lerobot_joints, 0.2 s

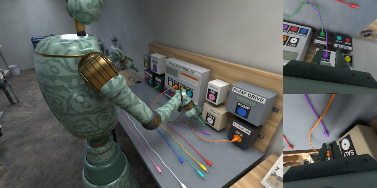R joints 34 7 -28 70 9 -104 113, 571 -283 65, 37 -58 -73, 84 54 0, 20. L joints 3 43 2 135 61 -101 59, 443 339 242, 70 2 -72, -1 100 1, 40. Torso joints 403. Base. Camera -37 -734 655, 38 79 -48, 89 -46 -6
{"right_j1.pos": 34.1, "right_j2.pos": 7.5, "right_j3.pos": -28.3, "right_j4.pos": 69.6, "right_j5.pos": 9.4, "right_j6.pos": -104.0, "right_j7.pos": 113.4, "right_grip.pos": 18, "left_j1.pos": 3.4, "left_j2.pos": 42.8, "left_j3.pos": 2.1, "left_j4.pos": 135.3, "left_j5.pos": 61.1, "left_j6.pos": -100.9, "left_j7.pos": 59.3, "left_grip.pos": 37, "t1.pos": 402.9, "forward.pos": 0.0, "left.pos": 0.0, "turn_left.pos": 0.0}

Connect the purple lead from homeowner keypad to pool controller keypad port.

{"right_j1.pos": 34.4, "right_j2.pos": 8.1, "right_j3.pos": -29.4, "right_j4.pos": 67.0, "right_j5.pos": 8.4, "right_j6.pos": -101.0, "right_j7.pos": 113.7, "right_grip.pos": 18, "left_j1.pos": 3.5, "left_j2.pos": 42.8, "left_j3.pos": 2.0, "left_j4.pos": 135.3, "left_j5.pos": 61.0, "left_j6.pos": -101.0, "left_j7.pos": 59.4, "left_grip.pos": 37, "t1.pos": 402.9, "forward.pos": 0.0, "left.pos": 0.0, "turn_left.pos": 0.0}
